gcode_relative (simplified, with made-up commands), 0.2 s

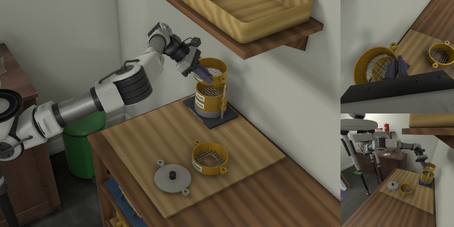R 854 303 201, 71 -28 -65, -37 -93 0, 7. Camera 554 -934 1138, 10 75 -65, 99 -13 0

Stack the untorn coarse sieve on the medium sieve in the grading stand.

G91 G1 X5.5 Y1.8 Z0.1 A0.0 B0.0 C0.0 S0.0
